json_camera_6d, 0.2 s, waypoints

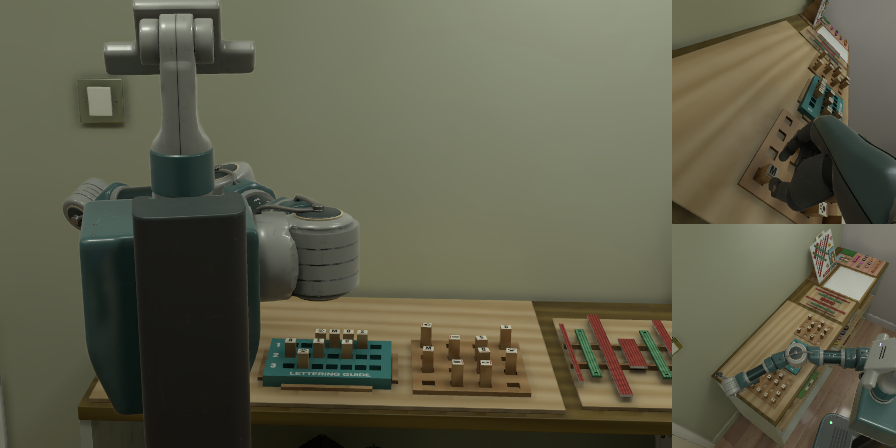R -311 147 1975, 1 95 31, 100 -1 2, 12, tips 15 28 124, 15 66 126, 6 44 74, -10 40 66, -21 39 59. Base. Camera 830, 0 -95 -31
{"arm": {"position": [-0.311, 0.147, 1.975], "rotation": [-0.023, -0.310, 0.950, 1.000, -0.013, 0.020], "gripper": 0.012, "thumb": [0.015, 0.028, 0.124], "index": [0.015, 0.066, 0.126], "middle": [0.006, 0.044, 0.074], "ring": [-0.010, 0.040, 0.066], "little": [-0.021, 0.039, 0.059]}, "base": [0.000, 0.000, 0.000]}

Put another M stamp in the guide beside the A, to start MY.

{"arm": {"position": [-0.310, 0.146, 1.975], "rotation": [-0.023, -0.313, 0.949, 1.000, -0.012, 0.021], "gripper": 0.012, "thumb": [0.015, 0.028, 0.124], "index": [0.014, 0.066, 0.125], "middle": [0.006, 0.044, 0.074], "ring": [-0.010, 0.041, 0.065], "little": [-0.021, 0.039, 0.059]}, "base": [0.000, 0.000, 0.000]}
